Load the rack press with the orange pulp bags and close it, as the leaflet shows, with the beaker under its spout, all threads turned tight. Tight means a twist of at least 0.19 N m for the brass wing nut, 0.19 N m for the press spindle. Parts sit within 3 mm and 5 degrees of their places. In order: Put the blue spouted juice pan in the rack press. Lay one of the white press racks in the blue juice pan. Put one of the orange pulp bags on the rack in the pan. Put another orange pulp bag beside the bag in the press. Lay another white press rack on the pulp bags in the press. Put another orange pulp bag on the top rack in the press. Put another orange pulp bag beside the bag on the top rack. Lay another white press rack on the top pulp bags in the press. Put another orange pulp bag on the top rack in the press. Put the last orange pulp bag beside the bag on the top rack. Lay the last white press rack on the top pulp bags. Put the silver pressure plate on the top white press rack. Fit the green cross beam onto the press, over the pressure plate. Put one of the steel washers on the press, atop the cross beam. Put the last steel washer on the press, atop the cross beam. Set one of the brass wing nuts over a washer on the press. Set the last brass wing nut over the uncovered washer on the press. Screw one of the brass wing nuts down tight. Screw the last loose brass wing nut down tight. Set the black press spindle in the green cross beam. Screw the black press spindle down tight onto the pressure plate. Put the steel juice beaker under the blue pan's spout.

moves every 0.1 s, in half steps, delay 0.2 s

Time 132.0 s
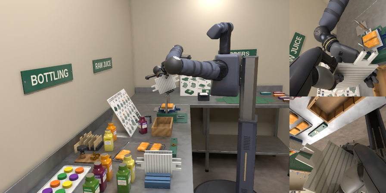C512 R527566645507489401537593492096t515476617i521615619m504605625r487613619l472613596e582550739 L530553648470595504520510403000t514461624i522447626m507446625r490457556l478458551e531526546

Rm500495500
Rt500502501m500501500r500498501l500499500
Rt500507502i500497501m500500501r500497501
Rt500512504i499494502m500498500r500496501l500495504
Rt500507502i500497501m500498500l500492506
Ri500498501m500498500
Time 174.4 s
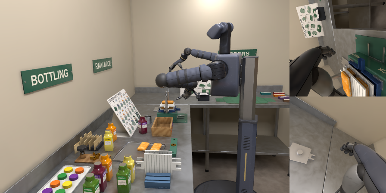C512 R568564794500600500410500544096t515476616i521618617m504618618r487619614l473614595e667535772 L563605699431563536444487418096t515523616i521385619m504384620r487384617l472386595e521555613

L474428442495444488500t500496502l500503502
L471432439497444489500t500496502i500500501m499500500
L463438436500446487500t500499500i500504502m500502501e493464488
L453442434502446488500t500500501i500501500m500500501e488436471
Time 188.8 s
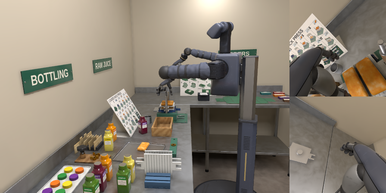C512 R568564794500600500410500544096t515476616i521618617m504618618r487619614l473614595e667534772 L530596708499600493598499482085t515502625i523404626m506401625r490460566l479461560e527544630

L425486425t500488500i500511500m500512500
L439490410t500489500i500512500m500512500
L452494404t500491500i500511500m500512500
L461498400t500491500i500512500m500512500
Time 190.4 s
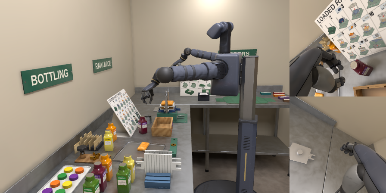C512 R568564794500600500410500544096t515476616i521618617m504618618r487619614l473614595e667534772 L496594626504598481598500521015t515468624i524438625m506438625r490460566l478461560e523540558

L497512393490474497500
L497512393491474495500
L495512394491474495500
L493512393491474495500
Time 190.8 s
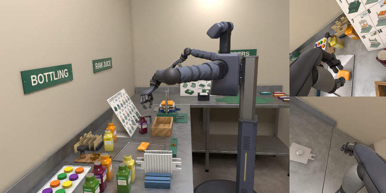C512 R568564794500600500410500544096t515476616i521618617m504618618r487619614l473614595e667534772 L495597606510597477593500538016t515469624i524437625m506438625r490460566l478461560e529541547

L491512393491472495500
L487510393491472495500
L482510394493474496500
L480510396493474496500
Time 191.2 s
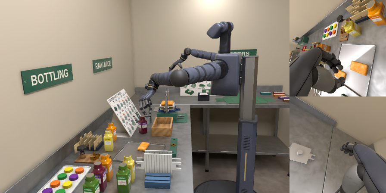C512 R568564794500600500410500544096t515476616i521618617m504618618r487619614l473614595e667534772 L494599580520594474582499558016t515469624i524437625m506438625r490460566l478461560e540542533

L478510395494474494500e524494476
L476510394494474494500
L476508394494472494500
L480510394492472493500
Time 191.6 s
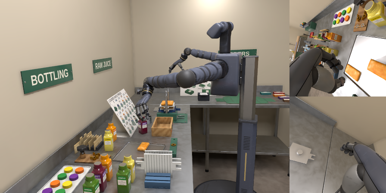C512 R568564794500600500410500544096t515476616i521618617m504618618r487619614l473614595e667534772 L490602557529592474569499573016t515469624i524437625m506438625r490460566l478461560e546541527

L485510393494474494500
L493512391494474494500
L504512392494474492500
L512512393496474493500
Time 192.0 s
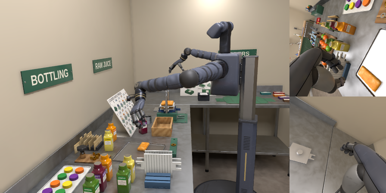C512 R568564794500600500410500544096t515476616i521618617m504618618r487619614l473614595e667534772 L486604534539589477552499585016t515469624i524437625m506438625r490460566l478461560e548542525

L519512395496474493500
L528516396496474493500
L533516399496474493500
L537516398496474493500
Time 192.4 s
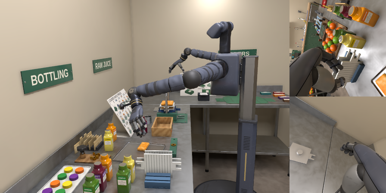C512 R568564794500600500410500544096t515476616i521618617m504618618r487619614l473614595e667534772 L489606511549586483534499594016t515469624i524437625m506438625r490460566l478461560e551542524

L541516400496476493500
L533512424498482493500
L517504465
L502500494500498500500
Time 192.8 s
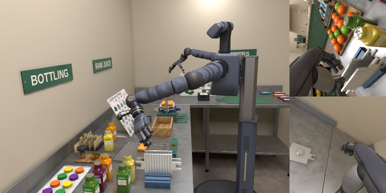C512 R568564794500600500410500544096t515476616i521618617m504618618r487619614l473614595e667534772 L498610490556582491516500599016t515469624i524437625m506438625r490460566l478461560e551544523

hold
hold
L500522500498500499500
L500542500
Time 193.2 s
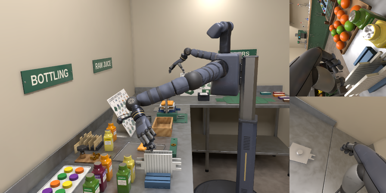C512 R568564794500600500410500544096t515476616i521618617m504618618r487619614l473614595e667534772 L499610488557582493514499599016t515469624i524437625m506438625r490460566l478461560e551544523

L500550500
L500544500
L500536500
L500526500t500497500i500504500m500504500
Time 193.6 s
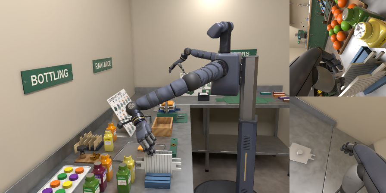C512 R568564793500600500410500544096t515476616i521618617m504618618r487619614l473614595e667534772 L499618487557581492514500599016t515469624i524437625m506438625r490460566l478461560e548547526

L501516502t500496500i500505500m500505500
L501506504i500505500m500505500
Lt500496500i500505500m500505500
Lt500497500i500505500m500505500
